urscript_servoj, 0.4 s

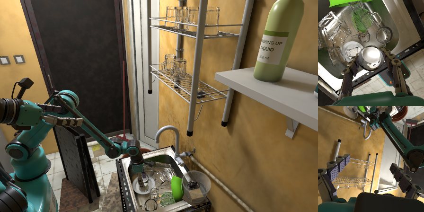R joints 48 -45 57 60 80 96, 308 -159 1467, 75 44 -50, -50 86 1, 116. L joints -21 48 144 1 80 -5, 587 -43 887, 15 -7 -99, -44 -90 0, 62. Torso joints 219. Camera 366 -763 1792, 36 80 -48, 92 -40 1
servoj([0.8328, -0.7785, 0.9935, 1.0409, 1.3931, 1.6837]) # right
rq_move(0) # right
servoj([-0.3738, 0.8302, 2.5102, 0.0096, 1.3979, -0.0835]) # left
rq_move(118) # left
set_torso([0.219])

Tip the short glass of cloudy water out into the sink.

servoj([0.8337, -0.7791, 0.9932, 1.0411, 1.3937, 1.6832]) # right
servoj([-0.4005, 0.8399, 2.4887, -0.0228, 1.4112, 0.2192]) # left
rq_move(140) # left
